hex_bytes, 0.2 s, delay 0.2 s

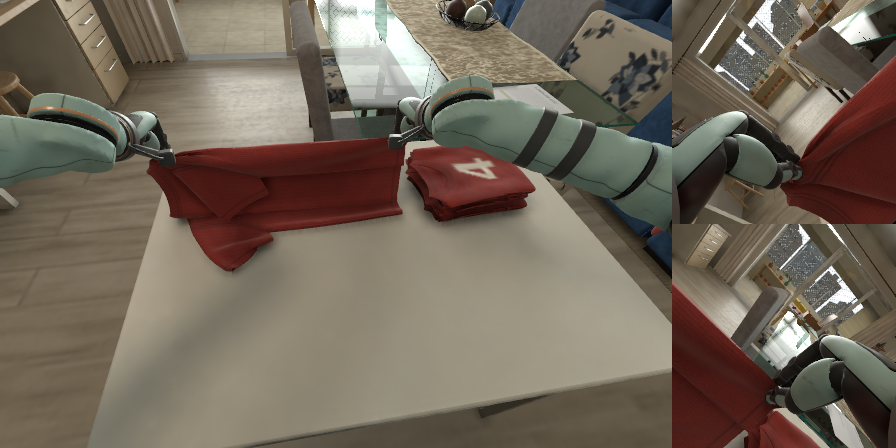R 133 342 503, -5 95 32, -15 -32 93, 0, tips 13 29 105, 18 41 105, 3 42 106. L -293 342 436, -5 95 31, 14 32 -94, 0, tips 13 -29 105, 18 -42 105, 3 -42 106. Base. Head -8 38. Camera 505, 2 77 64, 100 -3 0

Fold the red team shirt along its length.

7FE7718537F27F8801FFF8008008008008008008008008007FE87C8548358087FEFFF800800800800800800800800800800800800800800
